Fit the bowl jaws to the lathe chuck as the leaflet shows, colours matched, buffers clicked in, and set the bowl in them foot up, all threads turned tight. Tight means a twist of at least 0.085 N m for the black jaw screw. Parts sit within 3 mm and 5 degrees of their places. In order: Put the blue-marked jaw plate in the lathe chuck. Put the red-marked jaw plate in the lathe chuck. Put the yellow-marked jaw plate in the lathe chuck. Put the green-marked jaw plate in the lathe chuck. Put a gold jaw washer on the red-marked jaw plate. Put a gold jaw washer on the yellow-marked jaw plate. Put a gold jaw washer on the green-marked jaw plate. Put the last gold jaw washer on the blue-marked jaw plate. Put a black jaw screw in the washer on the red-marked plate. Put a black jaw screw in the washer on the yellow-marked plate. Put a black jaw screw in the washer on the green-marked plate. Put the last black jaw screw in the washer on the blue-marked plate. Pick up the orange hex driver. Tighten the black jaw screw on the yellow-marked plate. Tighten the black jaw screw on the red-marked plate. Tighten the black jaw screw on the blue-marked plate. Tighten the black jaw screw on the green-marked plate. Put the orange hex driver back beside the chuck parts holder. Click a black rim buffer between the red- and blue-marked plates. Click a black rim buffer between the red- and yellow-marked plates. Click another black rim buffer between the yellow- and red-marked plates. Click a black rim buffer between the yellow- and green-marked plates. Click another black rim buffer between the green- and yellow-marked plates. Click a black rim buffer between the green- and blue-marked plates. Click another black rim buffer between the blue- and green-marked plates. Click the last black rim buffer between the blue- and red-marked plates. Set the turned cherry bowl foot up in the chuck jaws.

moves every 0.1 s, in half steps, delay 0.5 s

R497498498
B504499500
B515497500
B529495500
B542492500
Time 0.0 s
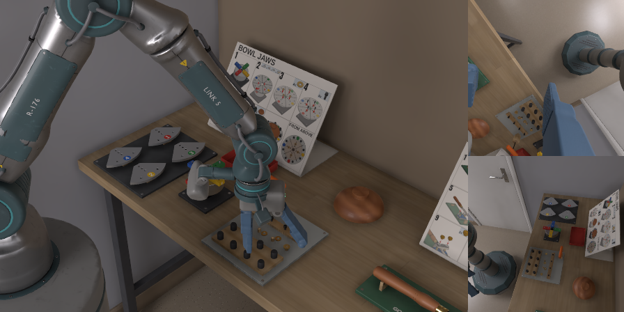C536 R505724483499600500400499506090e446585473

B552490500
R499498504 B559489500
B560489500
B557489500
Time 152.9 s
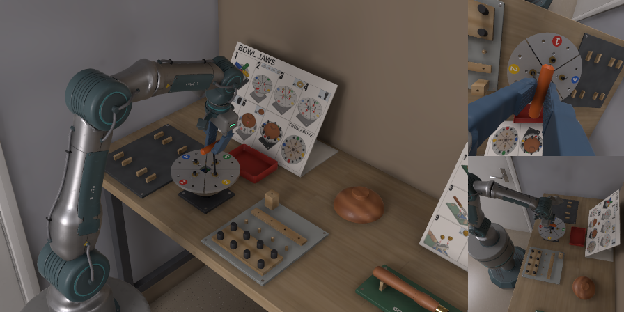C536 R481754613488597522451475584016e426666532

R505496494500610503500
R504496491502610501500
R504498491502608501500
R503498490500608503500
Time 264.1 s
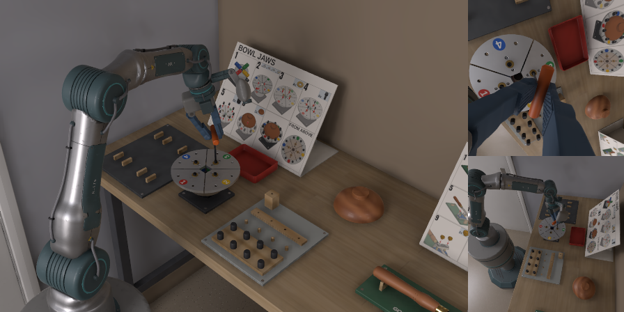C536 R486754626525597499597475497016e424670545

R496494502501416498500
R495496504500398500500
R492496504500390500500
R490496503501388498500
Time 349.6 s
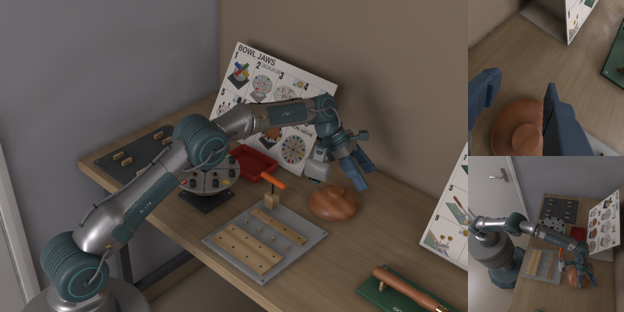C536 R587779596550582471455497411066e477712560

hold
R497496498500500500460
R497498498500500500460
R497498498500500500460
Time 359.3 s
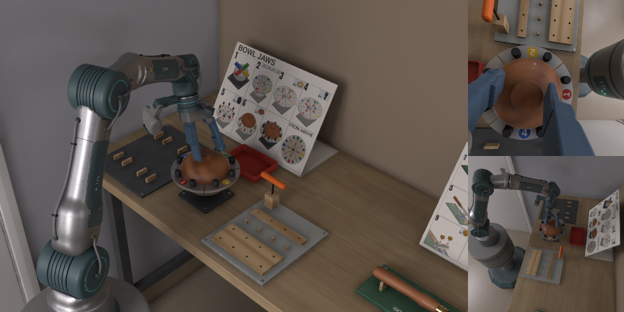C536 R472763611515593467417494445062e424672551

R458446459
R470462470
R486480485
hold
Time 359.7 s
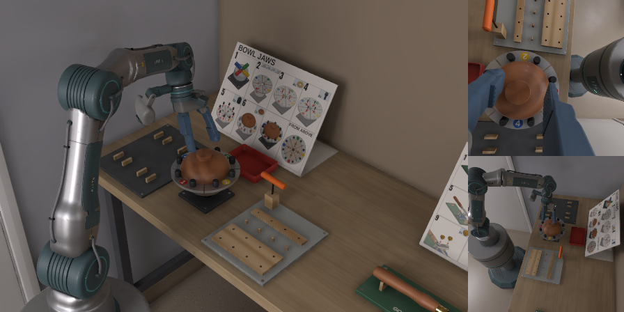C536 R467750606516593467417494444062e419668542

hold
hold
hold
hold
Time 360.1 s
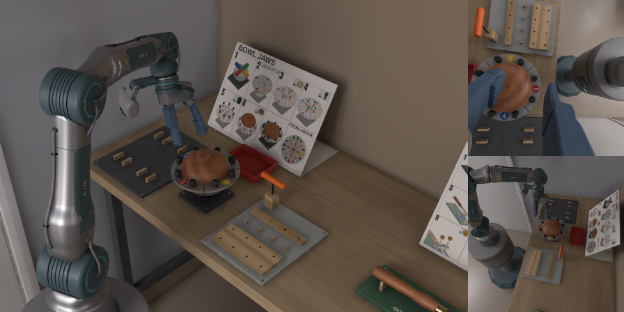C536 R460742599516593467417495444062e414665534

hold
hold
hold
hold
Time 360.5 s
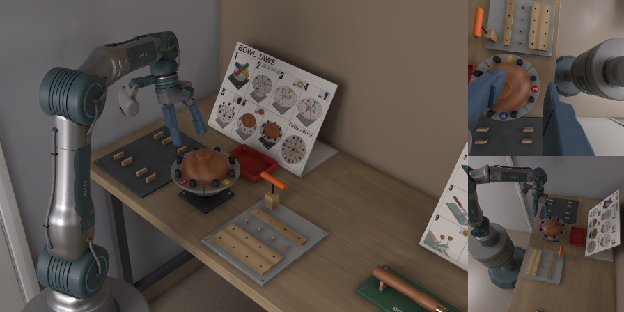C536 R461742599516593467417494445062e415665534

hold
hold
hold
hold
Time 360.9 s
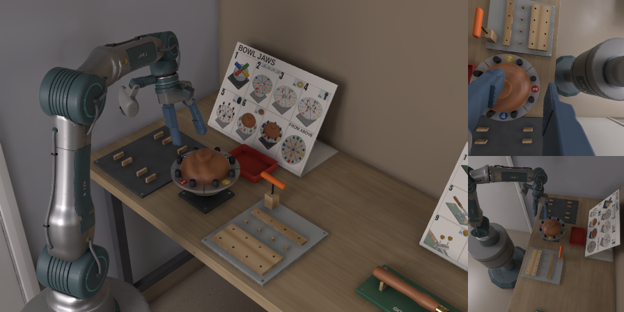C536 R461742599516593467417494445062e415665534

hold
hold
hold
hold
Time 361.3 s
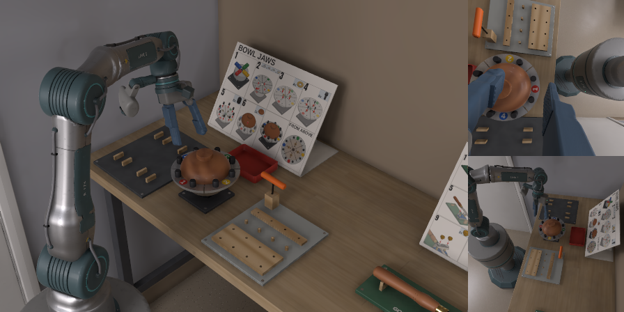C536 R461742599516593467417494445062e415665534

done
